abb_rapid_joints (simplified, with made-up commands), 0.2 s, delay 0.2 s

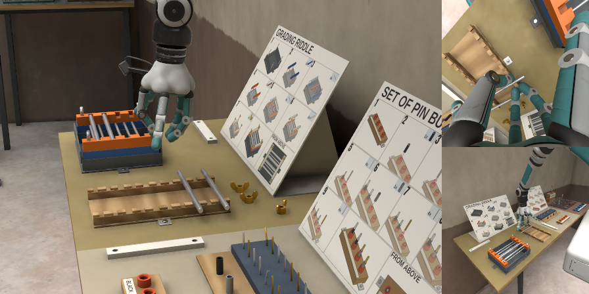R joints 21 50 95 -2 41 -13, 553 -196 115, -12 2 -99, 99 -12 -12, 15, tips 0 -16 147, 112 -36 130, 8 12 147, -9 13 147, -111 -36 131. Torso joints 861. Base. Camera 145 -1547 578, 34 88 -33, 93 -37 -1
MoveAbsJ [21.2,49.9,95.4,-1.7,41.3,-12.8], v10, fine, tool0;
g_MoveTo 14.8;
Set_thumb [0.0,-15.5,146.8];
Set_index [111.9,-36.3,130.1];
Set_middle [8.5,12.2,146.7];
Set_ring [-9.3,12.8,146.7];
Set_little [-111.0,-36.1,130.9];
Set_torso [861.2];
Set_base [0.0,0.0,0.0];

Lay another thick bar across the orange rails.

MoveAbsJ [28.7,53.2,88.9,-0.8,38.7,-20.9], v300, fine, tool0;
g_MoveTo 15.0;
Set_thumb [0.0,-15.1,146.8];
Set_index [113.5,-36.6,128.4];
Set_middle [8.3,12.1,146.7];
Set_ring [-9.5,12.9,146.6];
Set_little [-113.2,-37.2,128.8];
